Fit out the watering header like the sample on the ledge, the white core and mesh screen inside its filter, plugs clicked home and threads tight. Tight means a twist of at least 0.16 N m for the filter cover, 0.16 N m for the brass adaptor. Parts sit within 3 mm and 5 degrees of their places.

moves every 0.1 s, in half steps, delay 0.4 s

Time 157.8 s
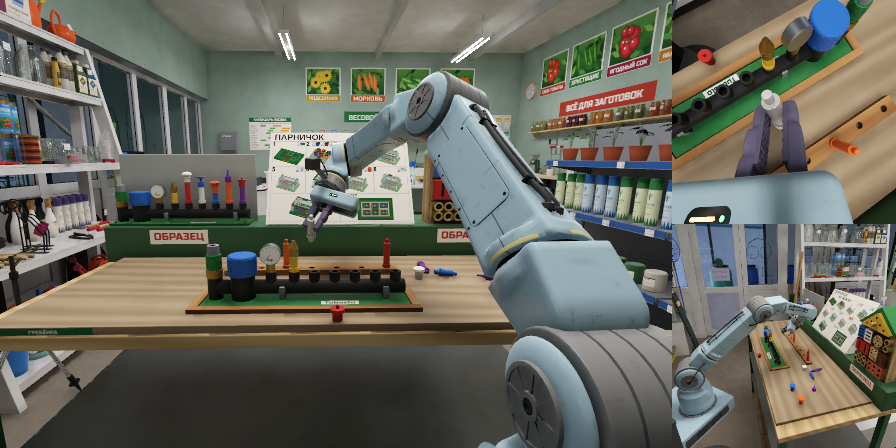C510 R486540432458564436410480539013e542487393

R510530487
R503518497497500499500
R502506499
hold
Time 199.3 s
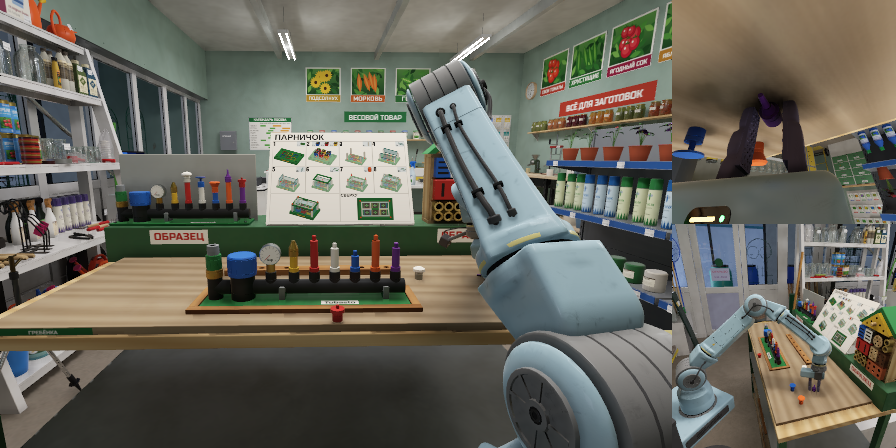C510 R588572447522597490544499590025e540485390

R500502500500500500483
hold
hold
hold
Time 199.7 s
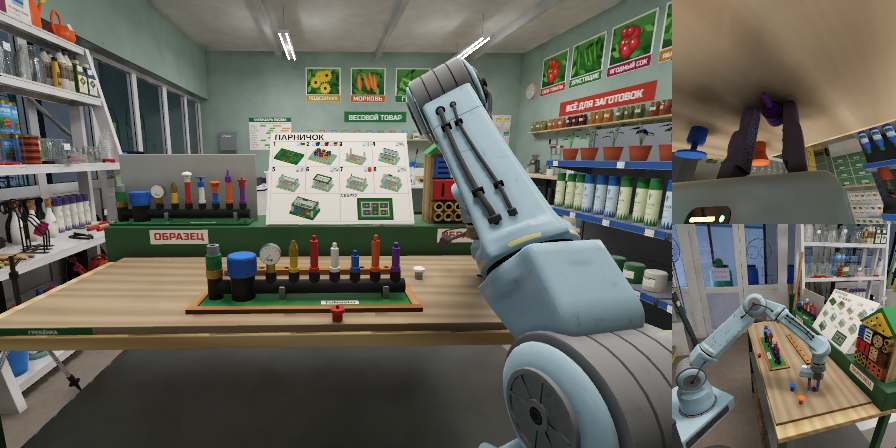C510 R588572447522597490544499590025e539484389

hold
hold
hold
hold
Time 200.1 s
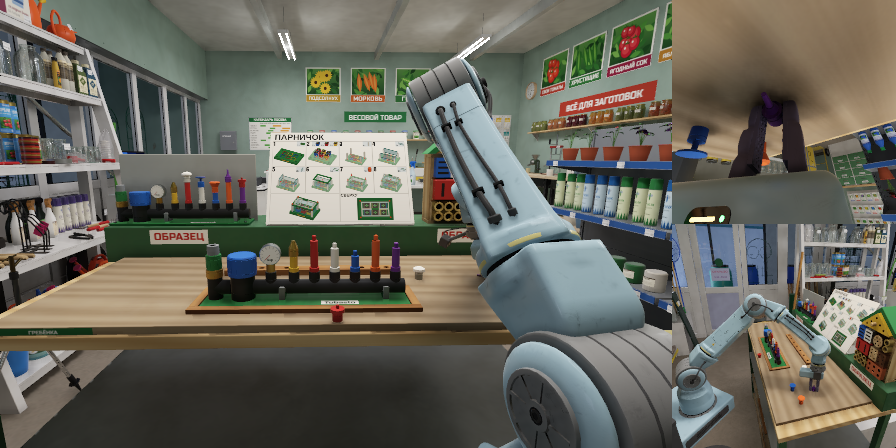C510 R588572446522597490544500590017e539484389

R496486500501498508500
R489468498501496519500
R470454490500492534500
R447450484501488547500
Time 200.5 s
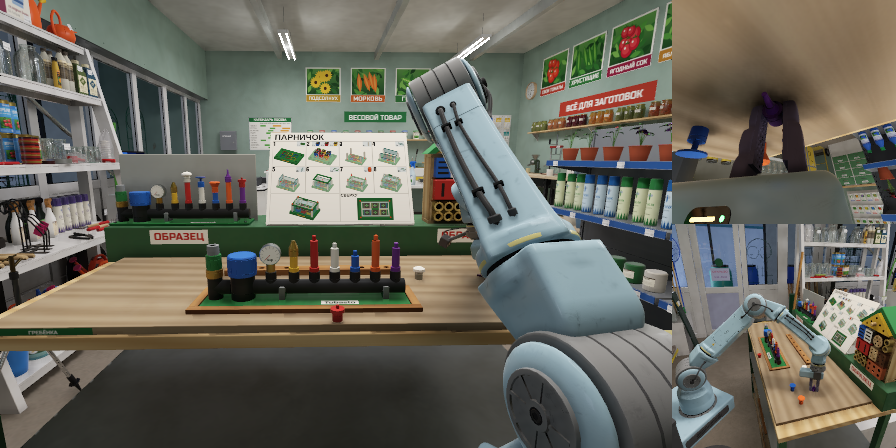C510 R588572446522597490544500590016e539484389

R430448476503486552500
R423450472505486552500
R416450471507488551500
R410450468507488551500
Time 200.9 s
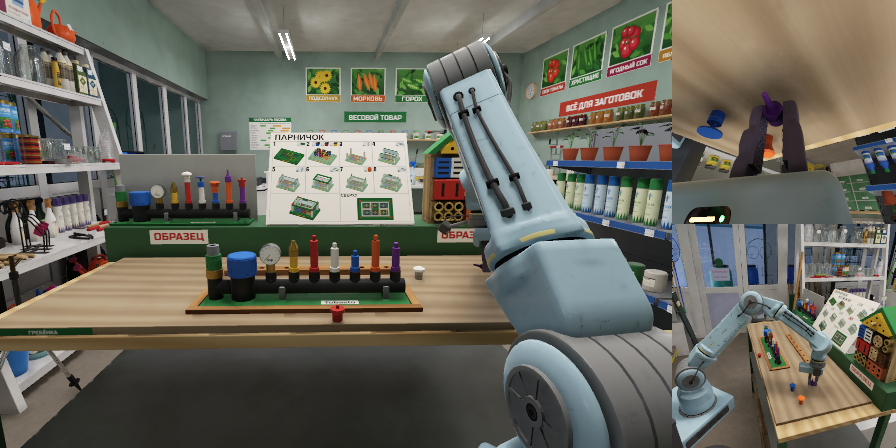C510 R583565445503599490539507592016e544480386

R410454468507488551500
R408456467509488550500
R407456465511490549500
R407456465511490549500
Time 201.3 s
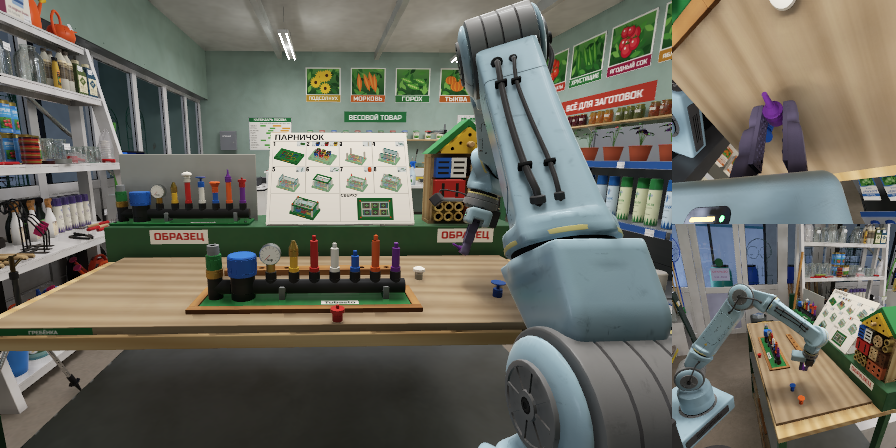C510 R566554439467594493525516595016e552471376

R410460467513492549500
R410462467513492549500
R412466466513492549500
R417474468514494548500
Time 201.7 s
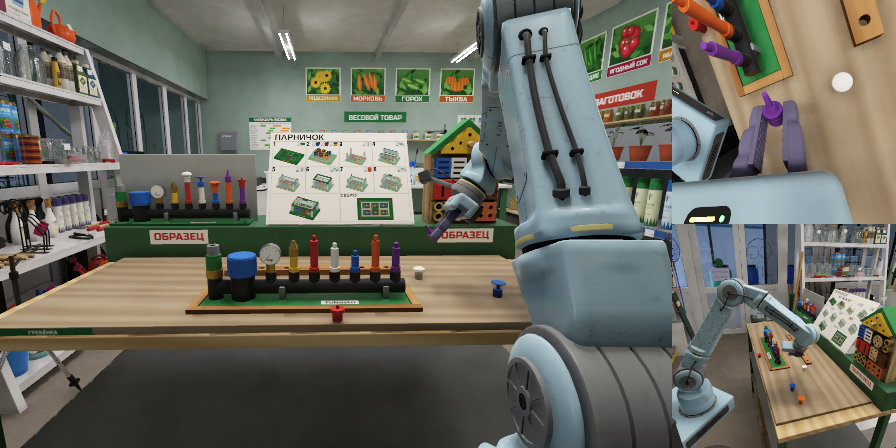C510 R546544431436576495511516598016e555465368

R427484473516496545500
R444494479513498540500
R467508487508498527500
R484514493504498516500
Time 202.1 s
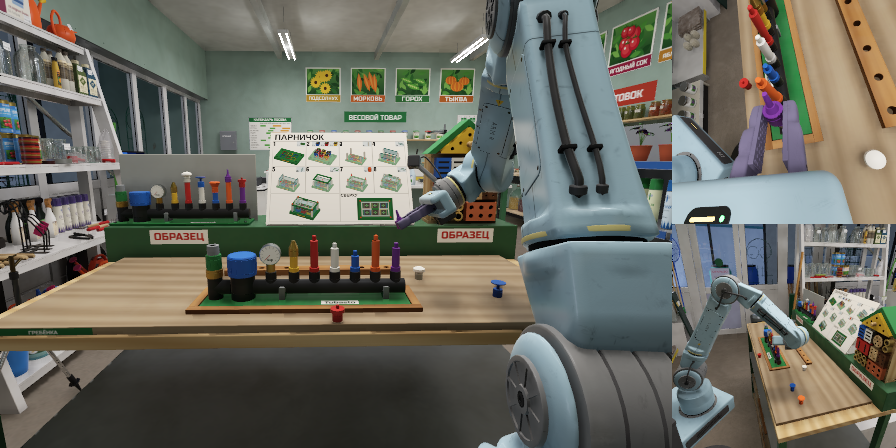C510 R529537424415553496501511599016e556462362

R495512498
hold
hold
hold
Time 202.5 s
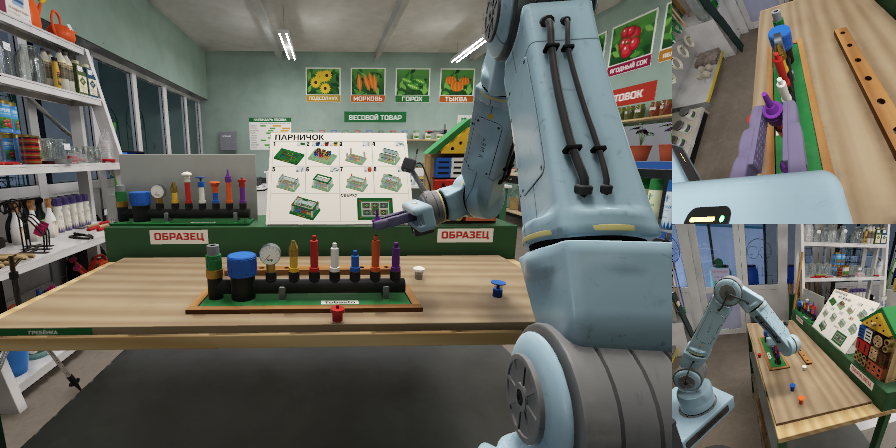C510 R517536419404527497498501600016e557463364

hold
R500502500
R502506499503500501500
R502510499
R500512500
R498512501
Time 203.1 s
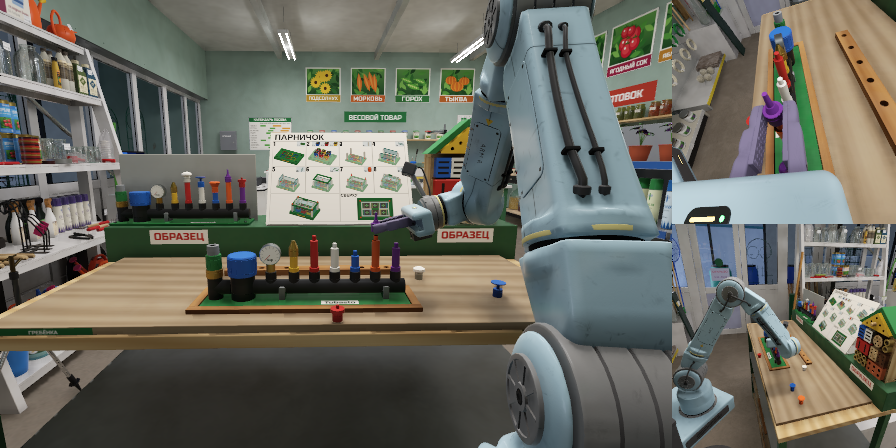C510 R516537419403524497497501600016e558464366

R500510500
R500514500
R500516500
R498518501
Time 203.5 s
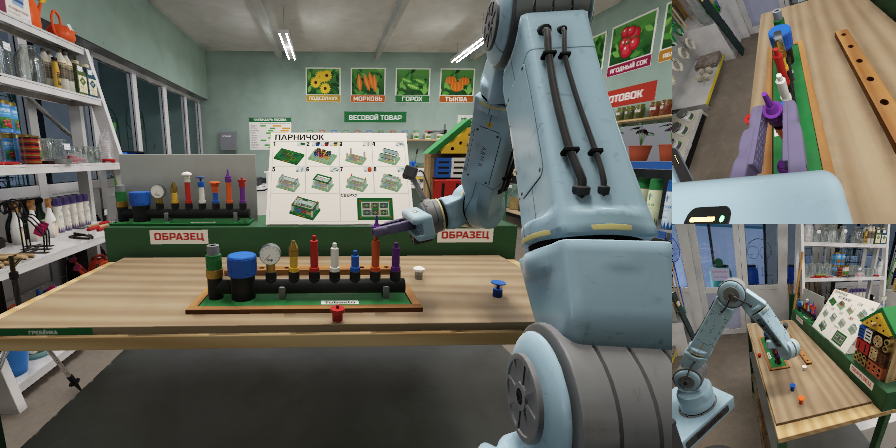C510 R516539419403523497497500600016e558465367

R498520501
hold
hold
R498506501
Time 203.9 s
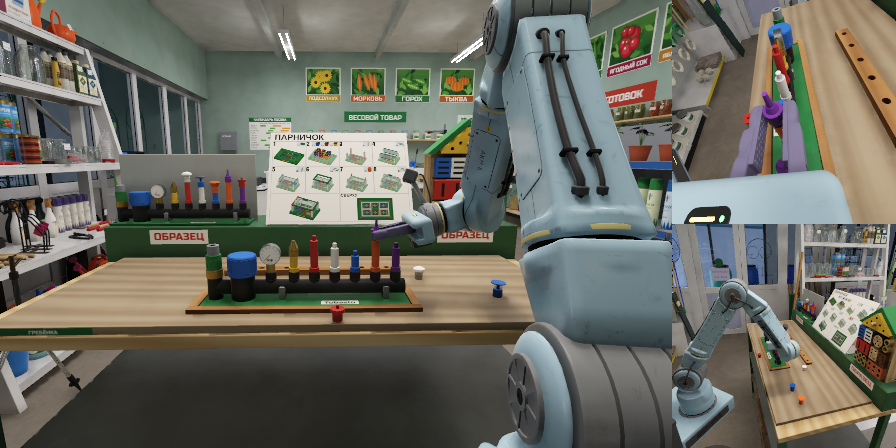C510 R516540419402522497497500600016e558466369

R500502500
R500500500
hold
hold
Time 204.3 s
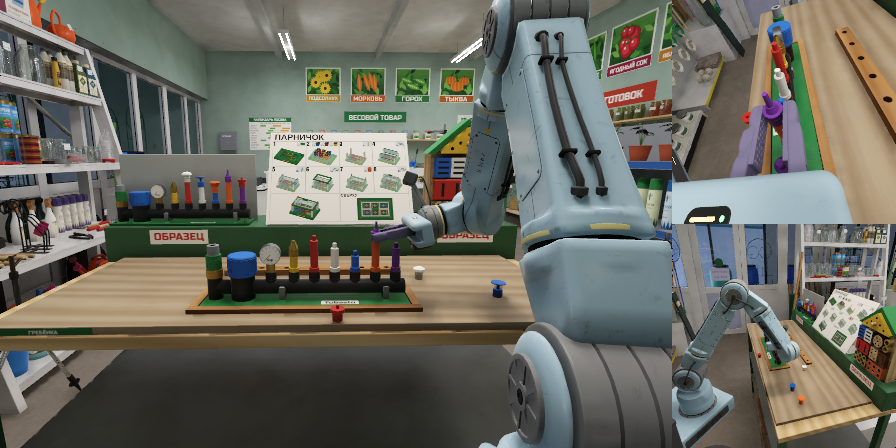C510 R516541419402522497497500600016e558466369

R501500502500500500510
R499500503500500500507
R500500504
R504500505
R522490502
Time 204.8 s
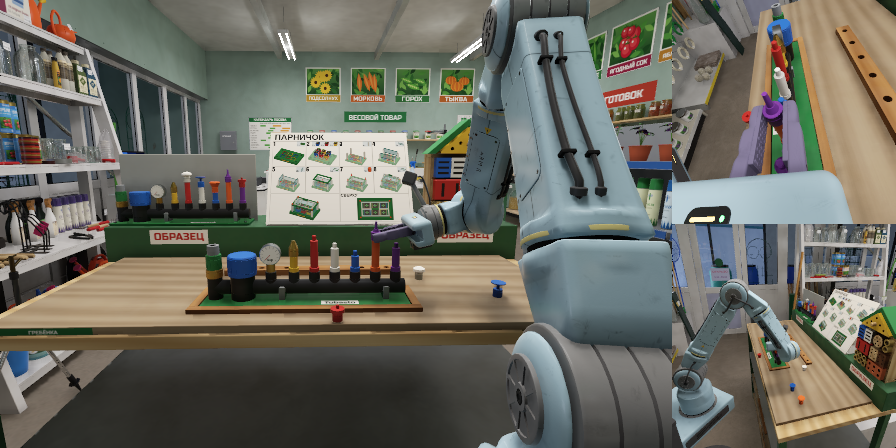C510 R516541419403523497497500600016e558466369

R542480503502500495512
R549482511511498474500
R548490524518494452500
R542504535521488443500
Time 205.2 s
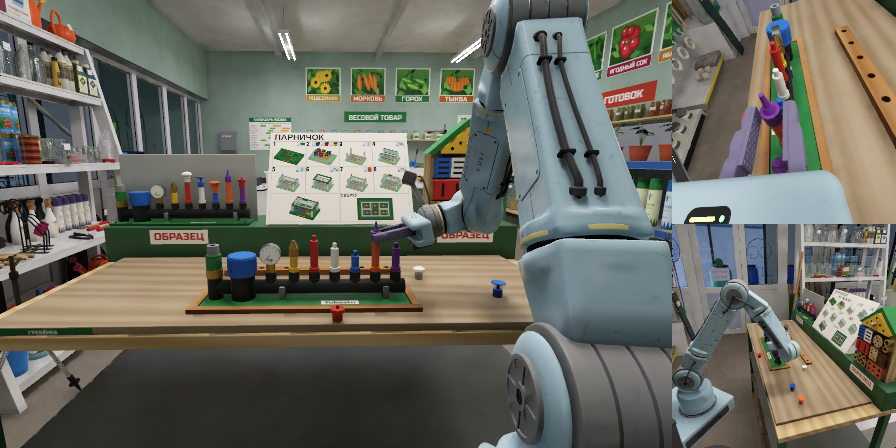C510 R517541420403523497497500600024e558466369

R539520545522486440500
R535534551520486441500
R534540555519484439500
R531546559515482440500
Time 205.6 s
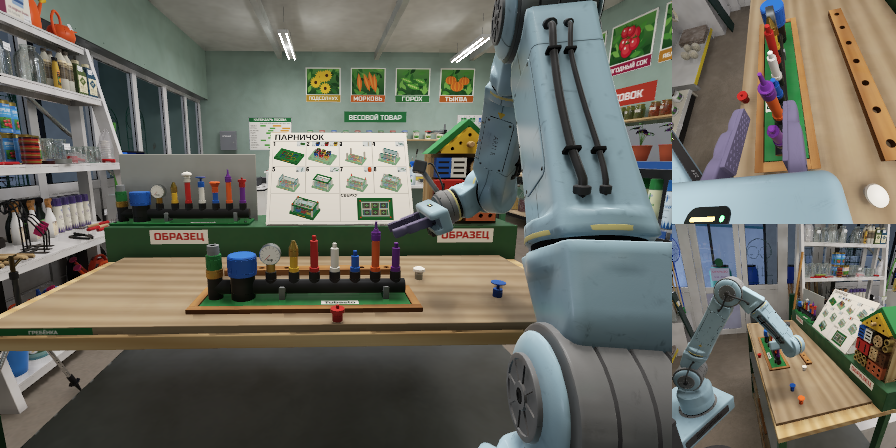C510 R526538422409541498494493600036e558463364

R531552559513480441500
R531554557510478443500
R530554555507478441500
R525550546505480447500
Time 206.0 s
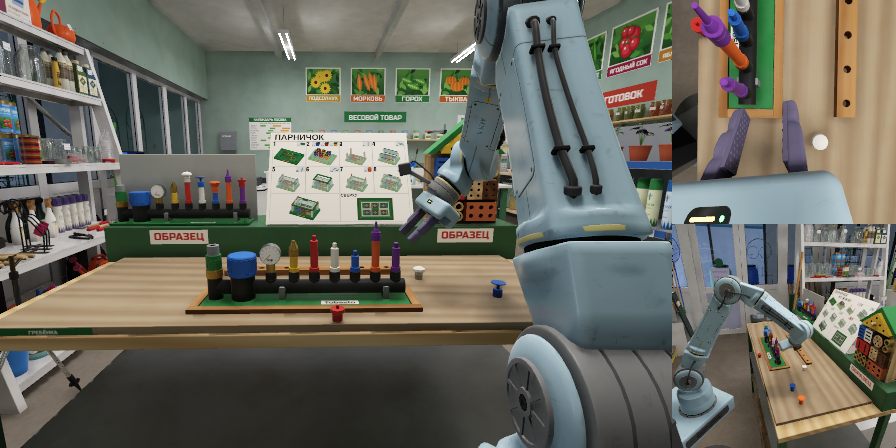C510 R534544433436577498477483596036e553463365

R520544535504482455500
R514536520503488469500
R507528508502494482500
R503516501
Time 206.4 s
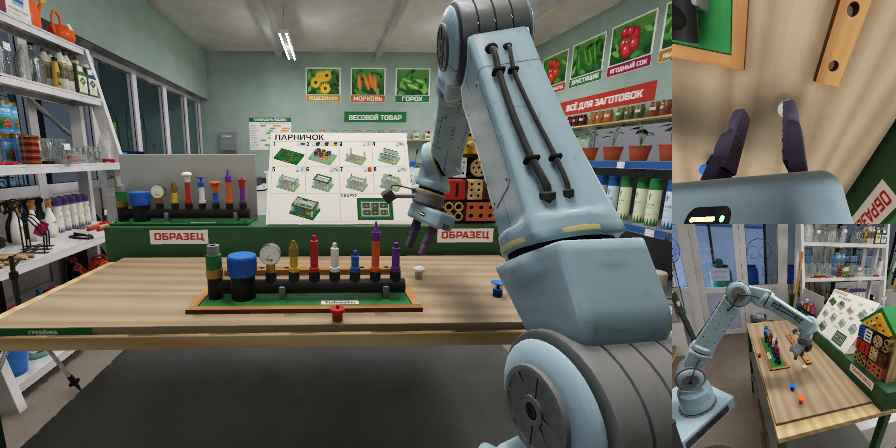C510 R541555446475597499455490589036e543469374

R500506500499498498500
hold
hold
R498508501
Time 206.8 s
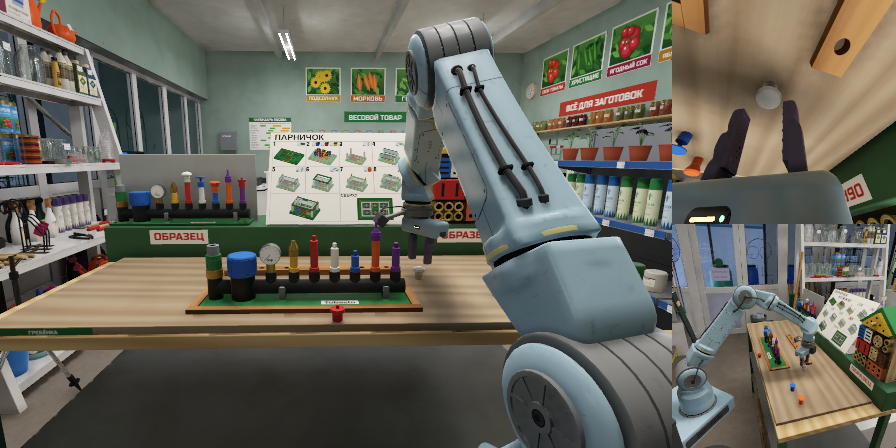C510 R544563451499600500445499584036e536474379

R498518501500502500500
R500524500
R500524500
R500520500
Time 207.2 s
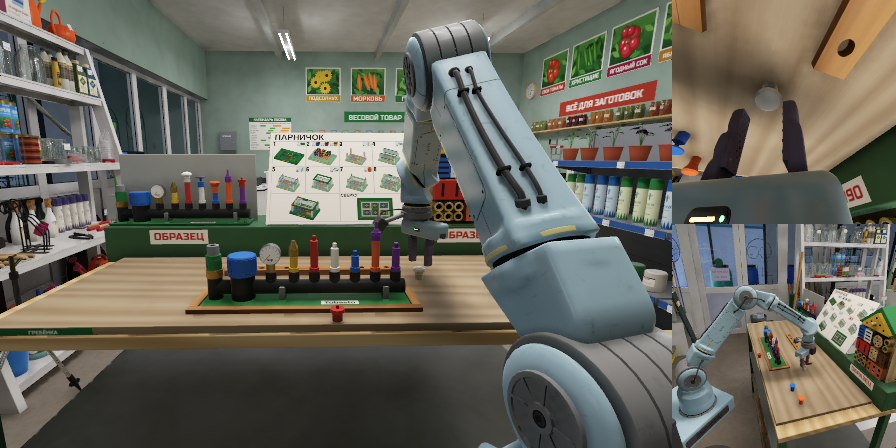C510 R544563451500600500445500583036e536474379

R499514498
R502506495
hold
R503498497
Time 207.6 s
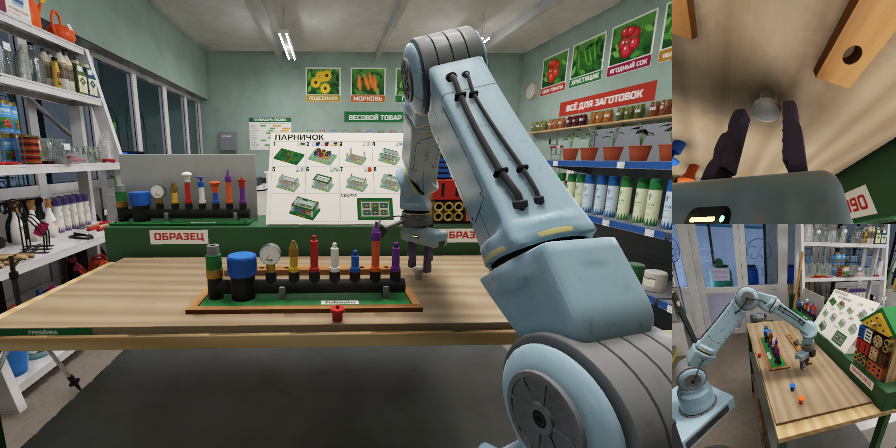C510 R544568451500600500445500584036e535476381

R502500499500500500480
R500500500
hold
hold
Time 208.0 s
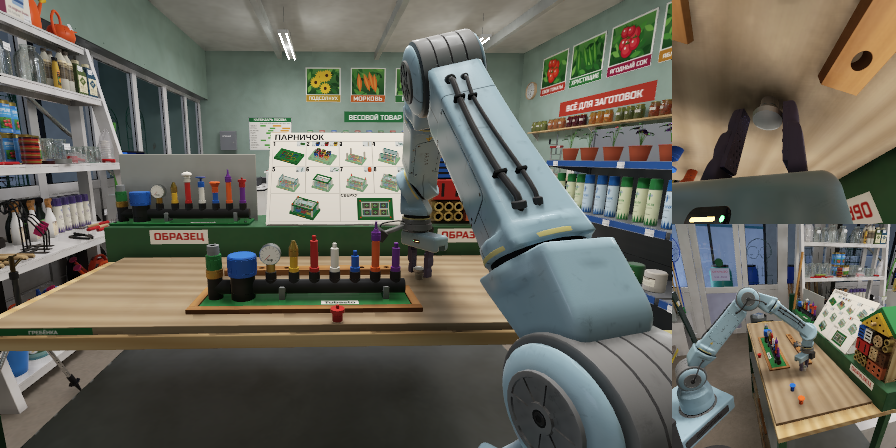C510 R544570451500600500445500584036e535476381

hold
hold
hold
hold
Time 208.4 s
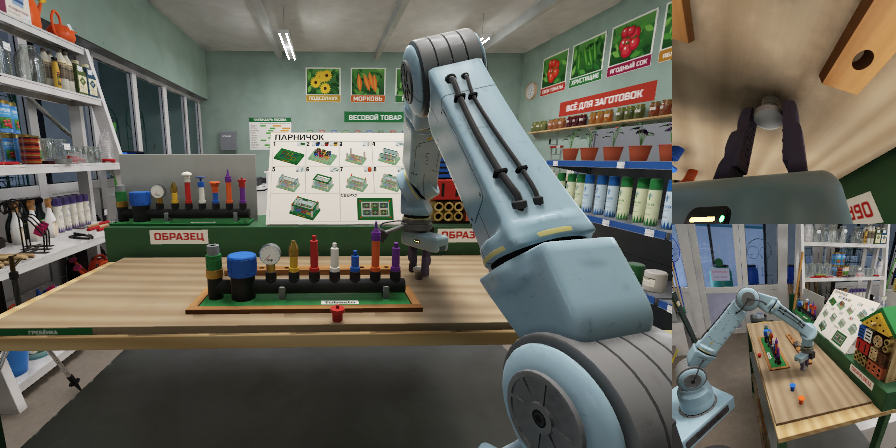C510 R544570451500600500445500584027e535476381

R491480495
R478460487500498500500
R453446473500494500500
R432442464497492499500
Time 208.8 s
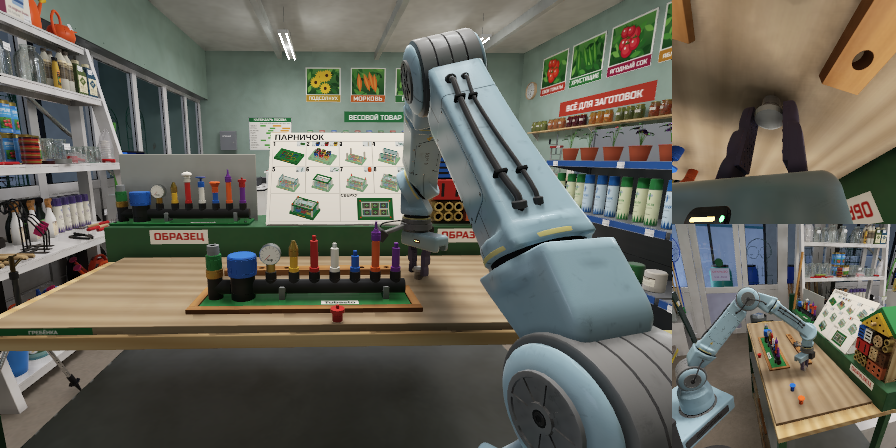C510 R544570451500600500445500584025e535476381

R417438457497492499500
R413440454500490500500
R415442454500488500500
R415442454500488500500
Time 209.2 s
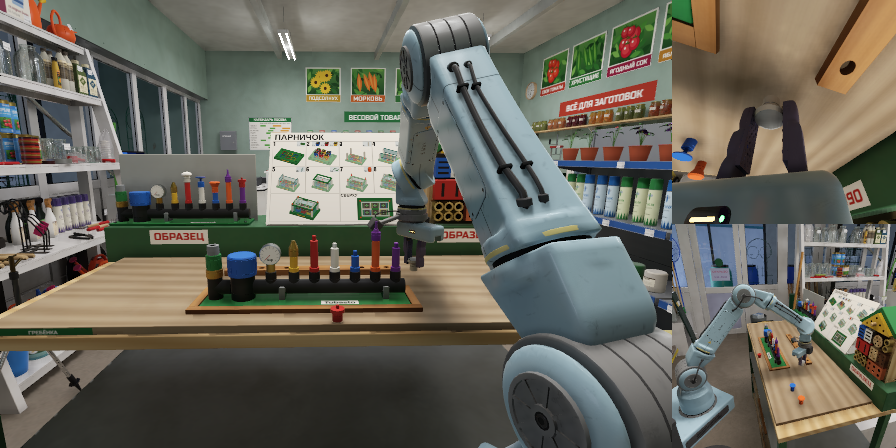C510 R539562448500600500444500583025e533472375

R413446454498490501500
R411448453498490501500
R411452453500488500500
R413458454501488502500
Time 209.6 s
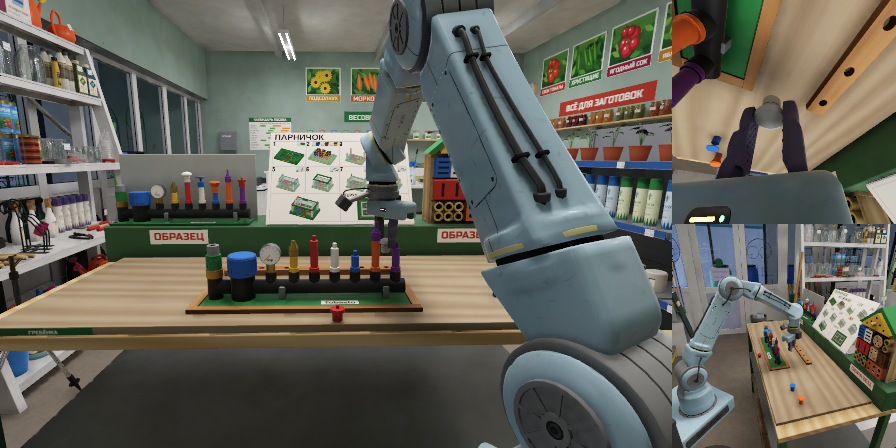C510 R521549437501600500438501578025e528465363

R419468457499490503500
R432484462500494500500
R454502475500496500500
R478516487
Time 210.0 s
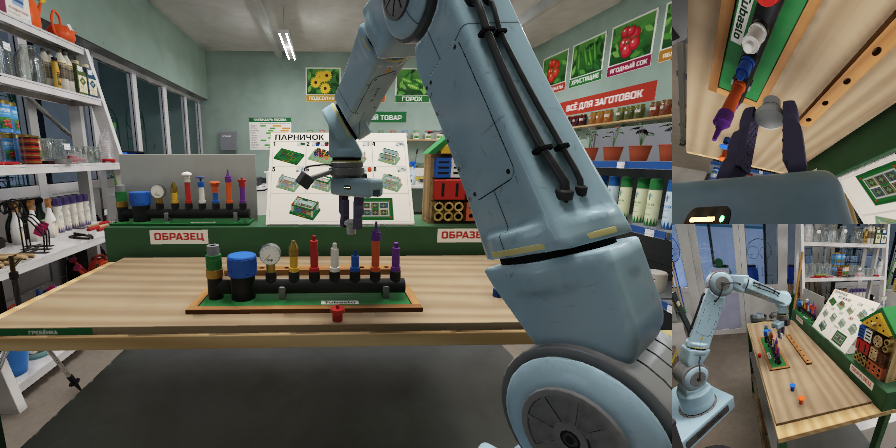C510 R502537427501600500431501573025e525461352

R493514498
hold
R500500500
hold
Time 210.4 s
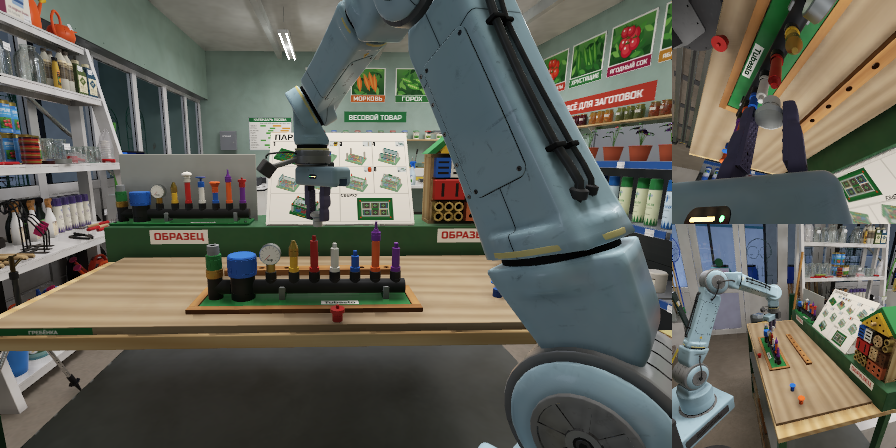C510 R487533418500600500427500569025e522460348

hold
R500504500
R498510501
R498512501
R500512500
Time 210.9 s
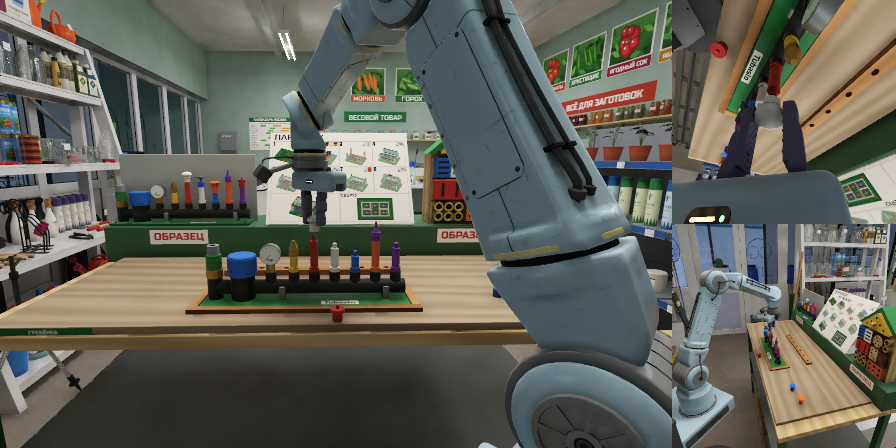C510 R486535418500600500427500569025e521460348

R502510499
R500512500
R500514500
R500516500
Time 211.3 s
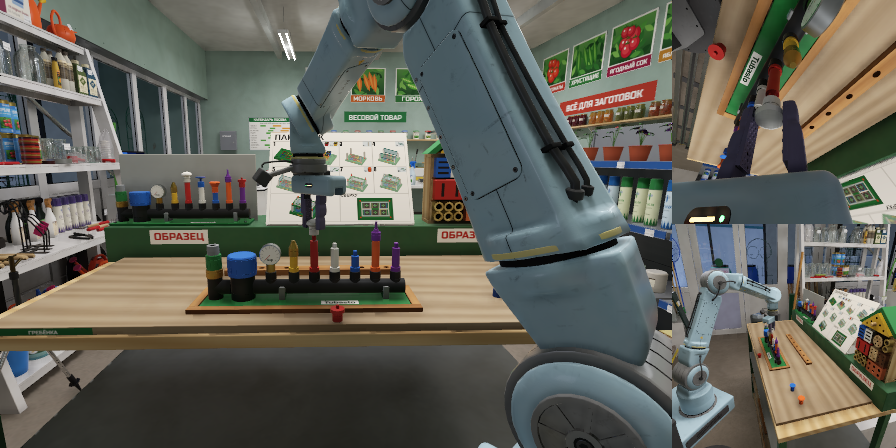C510 R486537418500600500427500569025e521460348

R500518500
R500524500
R500526500
R500528500
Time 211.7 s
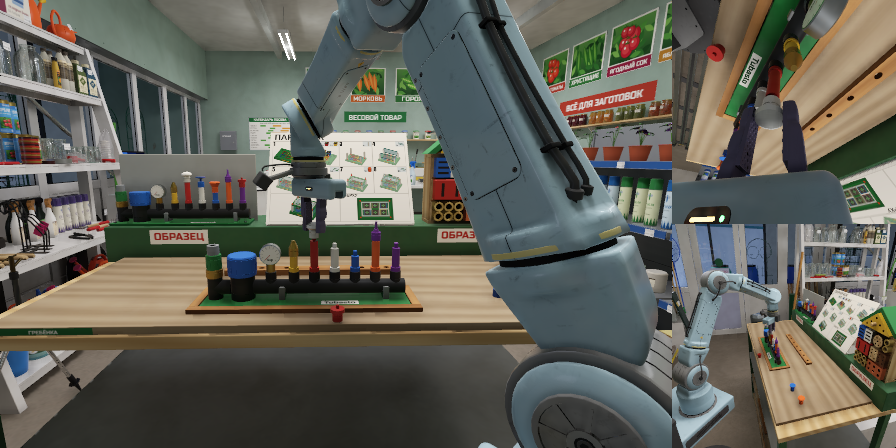C510 R486538418500600500427500569025e521461349

hold
R500518500
R500514500
R500508500
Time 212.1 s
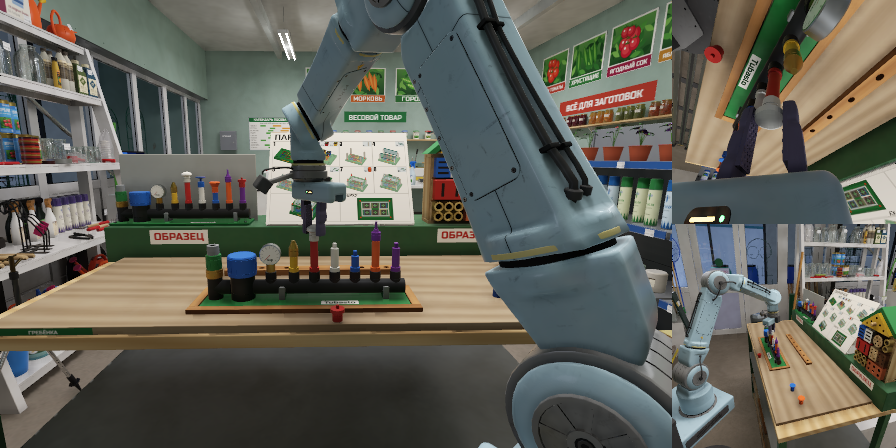C510 R486540418500600500427500569025e520461349

R500504500
R500500500
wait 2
R500500500500500500510
R499500503500500500508
R497500503
R497498503
R499476503
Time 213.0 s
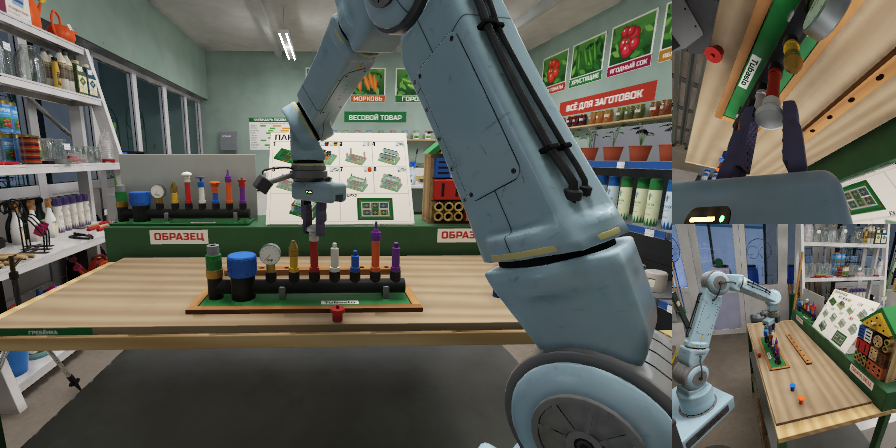C510 R486540418500600500427500569025e520461349

R507454502
R543446500500498500500
R581454505
R607476505500498500503
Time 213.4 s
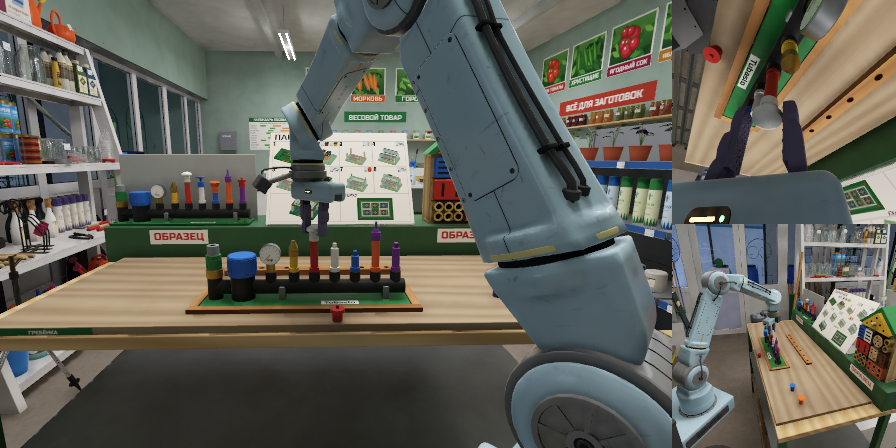C510 R486539419500600500427500569033e520461349

R615498504
R620514505
R618522505500498500500
R615526504
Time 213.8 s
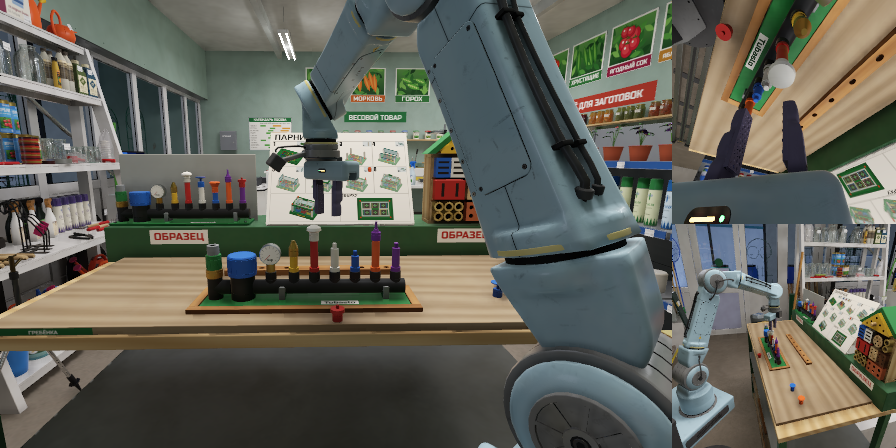C510 R495529419500600500427500568033e526458346

R615530504500498500500
R614534505
R612540506499498498500
R609544505
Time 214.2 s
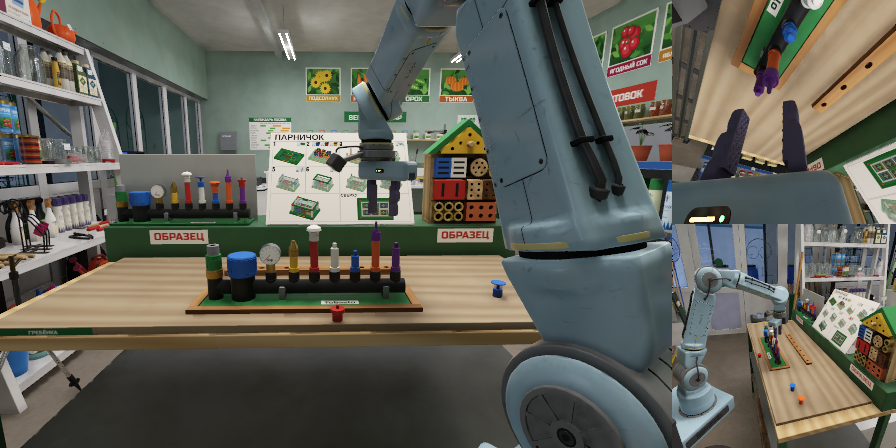C510 R517530421500600500426500567036e535455344

R607548505500498500500
R607556503e533514541
R600560504
R576564502502498499500
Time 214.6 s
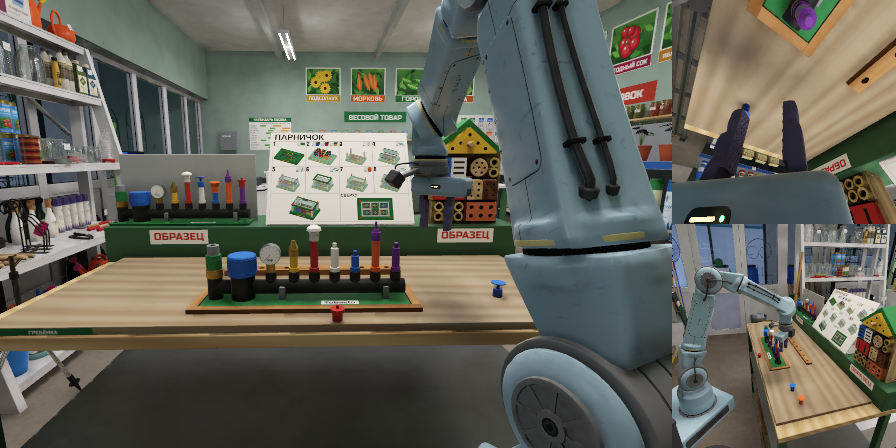C510 R546539423500600500425500566036e541456347

R553566503
R529552502
R511536500
R500516500
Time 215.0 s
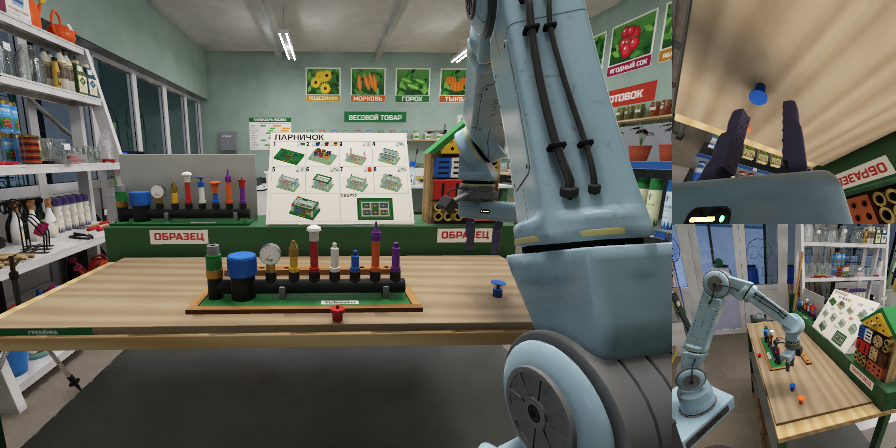C510 R567549424500600499424500565036e548459356

hold
hold
R500500500
R500502500
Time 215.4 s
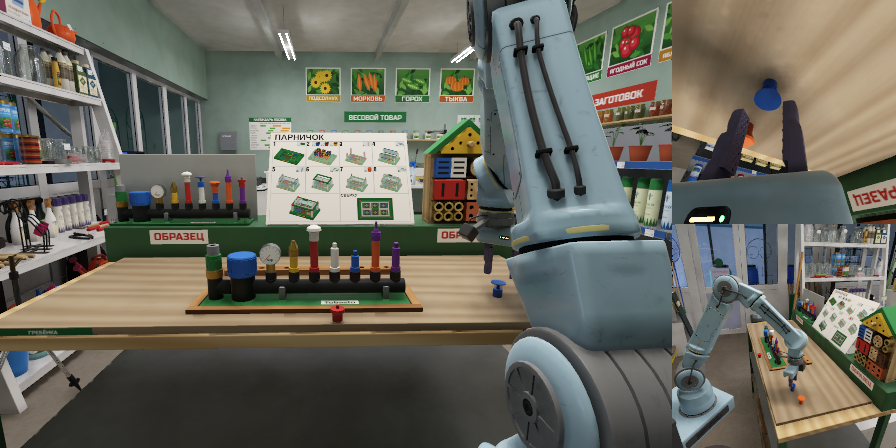C510 R577562424500600500423500564036e551462364

R500512500
R499522498
R500522500
R500516500
R502508499
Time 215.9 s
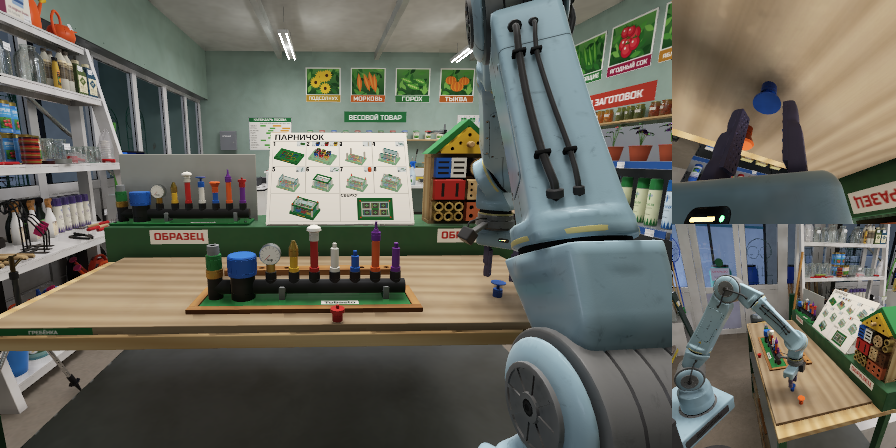C510 R577563424500600500423500564036e550463364

R503502497
R503500497
R502500499499502498500
hold
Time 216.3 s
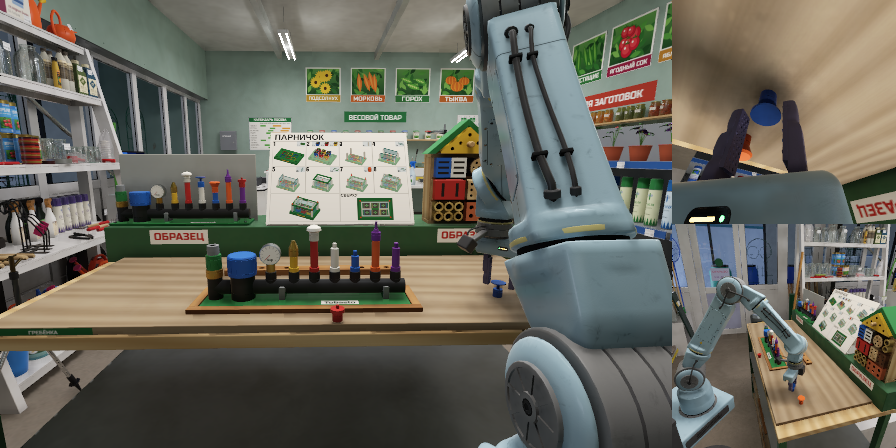C510 R577567424500600500423500564036e551464367

R500500500500500500480
hold
hold
hold
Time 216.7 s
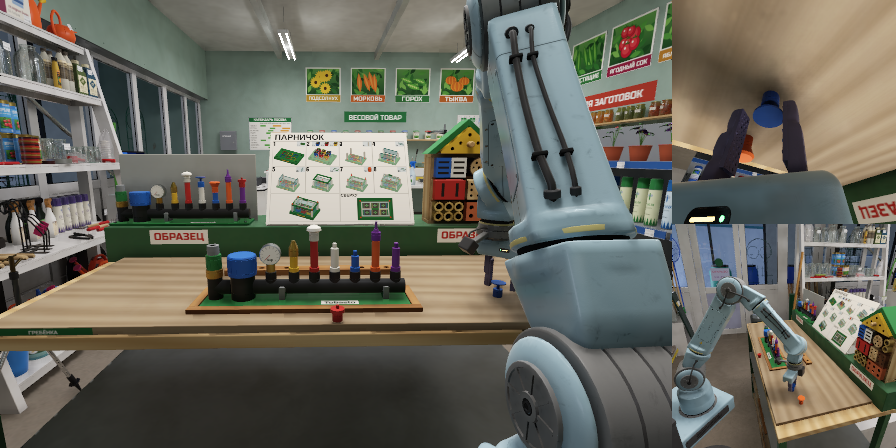C510 R578568424500600500423500564036e551464367

hold
hold
hold
hold
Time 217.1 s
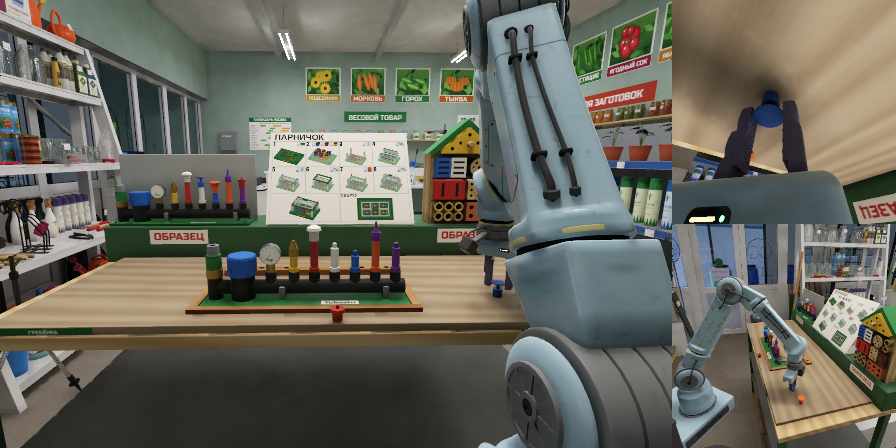C510 R578568424500600500424500565027e551464367

R493478498
R482454498
R456436498500502500500
R430428497
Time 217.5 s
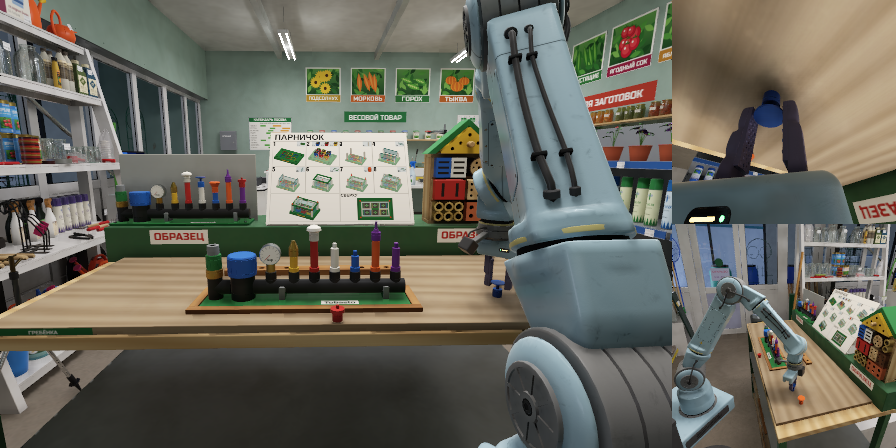C510 R578568424500600500424500565026e551464367

R415426497
R411430496500502500500
R409436497
R403436495
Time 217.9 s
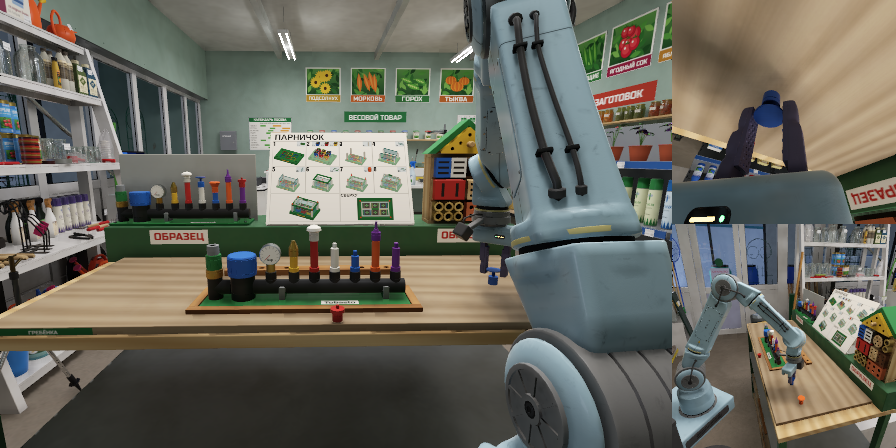C510 R573559424500600500424500565026e548461361

R403440495
R402444495498502501500
R400448496
R398452497
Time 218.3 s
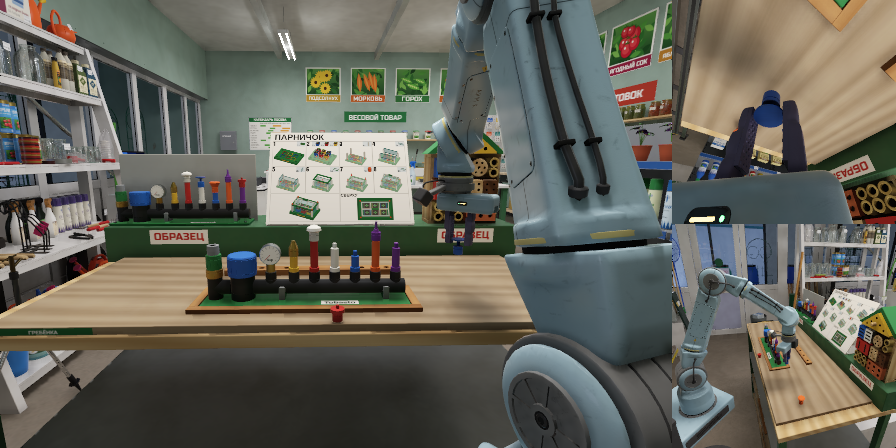C510 R553543422501600500425501566026e543456349

R393458497501502502500
R395470496
R391492495
R397516495500502500500
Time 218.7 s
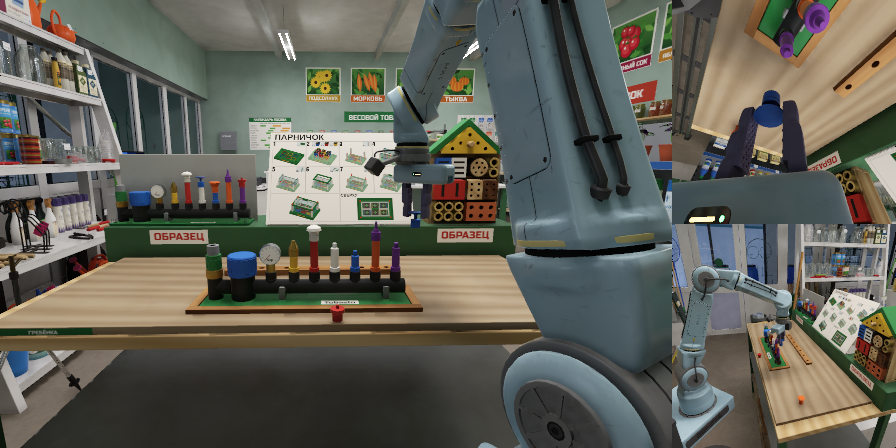C510 R531531421501600500426501567026e539454343

R421542496
R454560499
R480556499
R493536498
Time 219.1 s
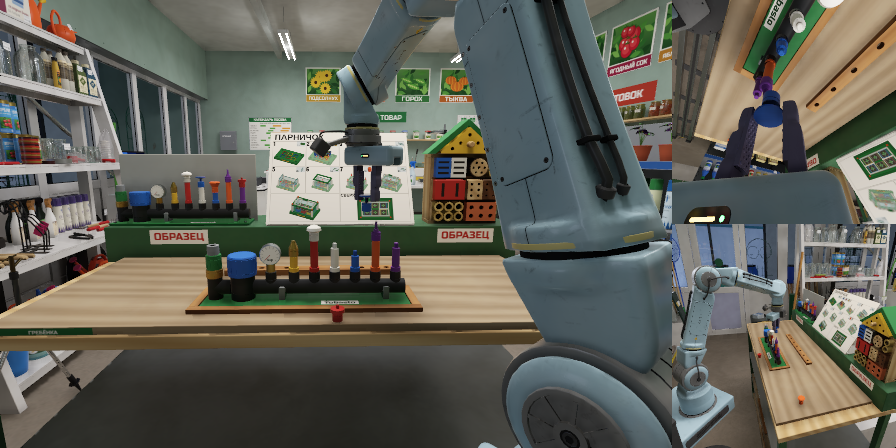C510 R511524419500600500427500568026e533455343

R500516500
hold
hold
R500500500
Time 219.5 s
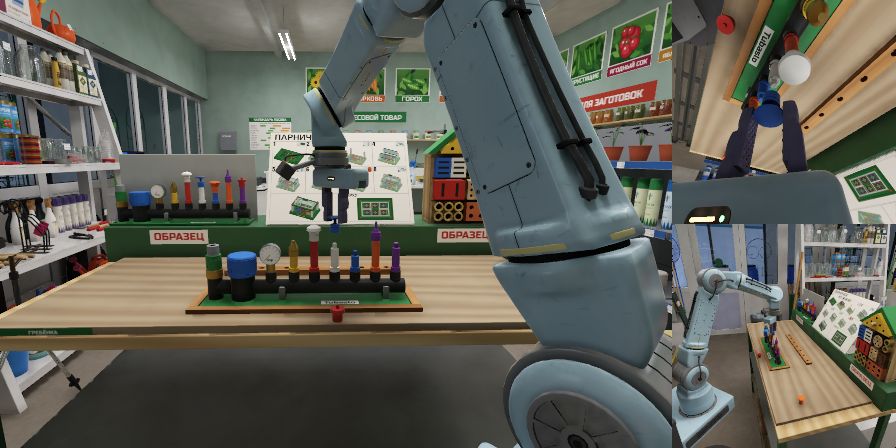C510 R496535418500600500427500569026e526458347

hold
R500504500
R502508499
R502510499
R500510500
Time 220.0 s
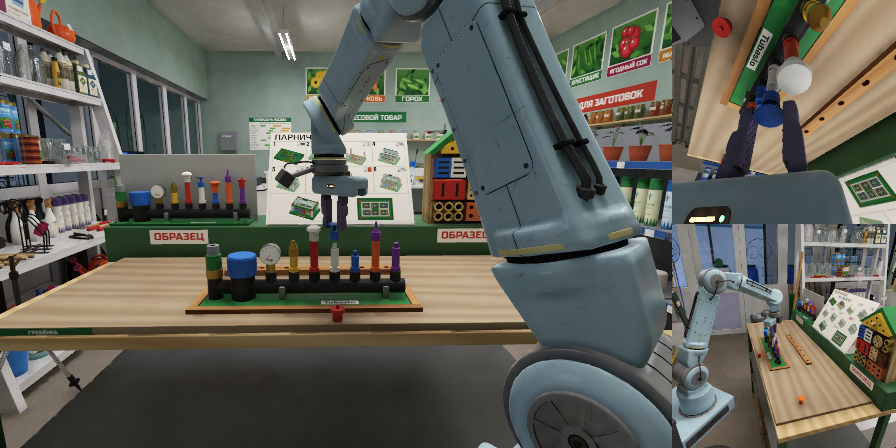C510 R496537419500600500427500569026e526458347

R500512500
R500512500
R500514500
R500516500
